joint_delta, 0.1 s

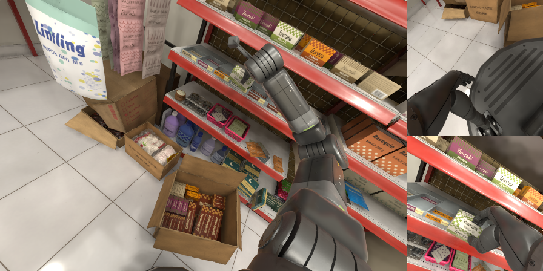R joints 16 85 34 111 25 -99 79, 505 -644 847, 28 -44 -85, 16 -85 49, 23, tips 16 30 124, 24 68 125, 6 68 125, -10 43 56, -22 42 51. L joints -26 14 -14 121 10 -47 2, 170 131 304, -35 -13 -93, -91 28 31, 96, tips 15 12 123, 21 -106 124, 4 -106 125, -13 -107 122, -28 -104 102. Torso joints 28. Base. Head -48 29. Camera 285 -69 1051, 30 -65 -69, -66 -67 34

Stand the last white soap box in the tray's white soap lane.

R499494498456493547462485t504538482i498480493m499481492r500499500l501500500 B500500500
